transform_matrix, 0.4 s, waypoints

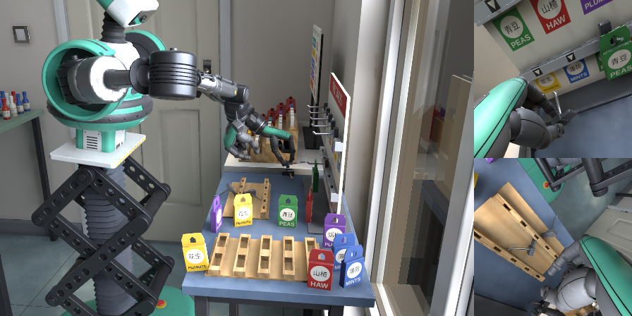R 430 33 155, 61 41 -67, -77 15 -61, 8, tips 15 30 125, 15 63 125, 7 43 74, -10 40 66, -21 39 60. L 539 186 80, 26 -19 -95, -96 -15 -23, 0, tips 15 -36 124, 16 -59 125, 7 -44 63, -10 -42 57, -22 -41 51. Base. Camera 528 -1213 583, -11 94 -33, 99 11 0
right matrix: 0.153 -0.774 0.614 0.430 -0.897 0.151 0.415 0.033 -0.414 -0.615 -0.672 0.155; gripper: 0.008; thumb: 0.015 0.030 0.125; index: 0.015 0.063 0.125; middle: 0.007 0.043 0.074; ring: -0.010 0.040 0.066; little: -0.021 0.039 0.060
left matrix: 0.098 -0.961 0.260 0.539 -0.970 -0.150 -0.189 0.186 0.220 -0.234 -0.947 0.080; gripper: 0.000; thumb: 0.015 -0.036 0.124; index: 0.016 -0.059 0.125; middle: 0.007 -0.044 0.063; ring: -0.010 -0.042 0.057; little: -0.022 -0.041 0.051
base: 0.000 0.000 0.000

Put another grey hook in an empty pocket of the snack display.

right matrix: 0.192 -0.769 0.610 0.433 -0.897 0.115 0.428 0.039 -0.399 -0.629 -0.668 0.150
left matrix: -0.241 -0.889 0.389 0.507 -0.880 0.031 -0.474 0.130 0.410 -0.457 -0.790 0.092; thumb: 0.016 -0.047 0.121; index: 0.017 -0.048 0.122; middle: 0.007 -0.045 0.062; ring: -0.010 -0.043 0.056; little: -0.021 -0.041 0.051
